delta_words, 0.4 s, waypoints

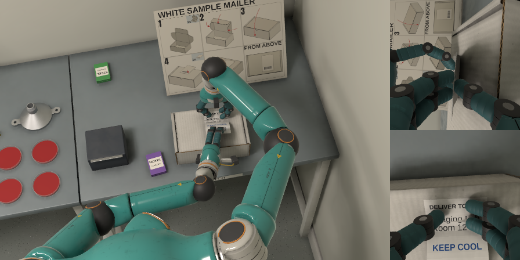R -24 1562 996, -1 100 1, 99 1 10, 24, tips 0 -21 145, 12 20 146, -12 20 146. L -18 1547 910, 19 32 93, 4 94 -33, 0, tips 0 6 145, 12 -8 146, -12 -9 147. Base. Camera 1659, -5 86 51, 100 6 0

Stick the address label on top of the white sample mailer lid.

R left 1 down 7 near 1 tipnear 1 open 1t500500500i500500501m500500501 L right 1 up 2 away 2 tipaway 0t500497498i500502499m500501500 B500500500
